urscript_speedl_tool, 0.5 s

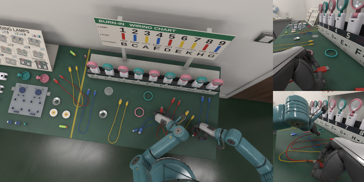R 344 1296 60, -52 79 -32, -53 0 85, 1, tips 18 34 107, 18 57 108, 6 44 68. L 160 1325 205, 9 80 60, 99 0 -14, 4, tips 18 -33 106, 18 -60 108, 6 -44 67. Base. Camera 1357, 1 97 24, 100 -1 0

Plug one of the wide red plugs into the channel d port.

speedl(in_tool([0.021, -0.006, -0.013, 0.01, 0.00, -0.01]), a=5) # right
rq_move(255) # right
set_thumb([0.000, 0.000, 0.000]) # right
set_index([0.000, 0.000, 0.000]) # right
set_middle([0.000, 0.000, 0.000]) # right
speedl(in_tool([0.013, -0.002, -0.025, 0.00, 0.07, 0.00]), a=5) # left
rq_move(253) # left
set_thumb([0.000, 0.000, 0.000]) # left
set_index([0.000, 0.000, 0.000]) # left
set_middle([0.000, 0.000, 0.001]) # left
set_base([0.000, 0.000, 0.000])
